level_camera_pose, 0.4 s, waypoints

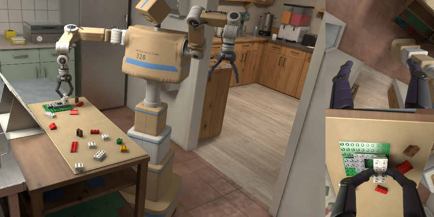R -562 743 1862, 0 100 0, 82 -1 57, 24, tips 0 -20 145, 0 21 146. L 356 447 1554, 0 100 0, -93 0 36, 126, tips 0 75 146, 0 -74 147. Base. Camera 831, 3 38 92, 100 -9 0
R360686715500600500582499557024t500500500i500500500 L589612638500600500407500536126t500500500i500500500 B500500500

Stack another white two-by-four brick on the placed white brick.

R360688715500600500582499557009t500530484i500456473 L589612639500600500407500536126
